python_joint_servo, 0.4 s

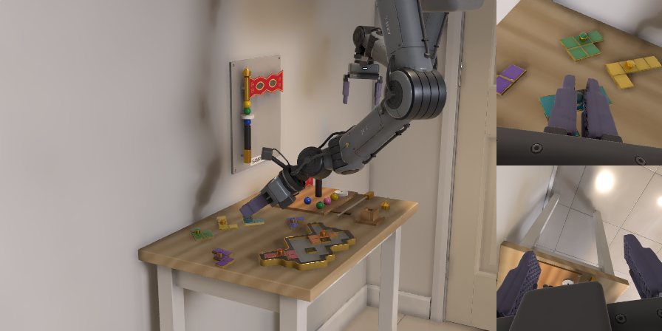R joints 8 -3 46 105 -12 -112 24, 364 -478 1007, 2 8 -100, -85 -53 -6, 94. L joints -26 20 -31 93 39 -18 -155, 347 270 838, 76 22 -61, 27 -96 0, 12. Torso joints 699. Base. Camera -472 1593 1333, 51 -83 -24, -85 -52 -1
right.servo_j([0.145, -0.060, 0.797, 1.835, -0.207, -1.946, 0.417])
right.gripper.move(0.094)
left.servo_j([-0.447, 0.343, -0.535, 1.619, 0.683, -0.322, -2.705])
left.gripper.move(0.012)
torso.move(0.699)
base.move(0.000, 0.000, 0.000)

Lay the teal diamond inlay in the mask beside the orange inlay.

left.servo_j([-0.539, 0.233, -0.650, 1.622, 0.855, -0.219, -2.800])
left.gripper.move(0.000)
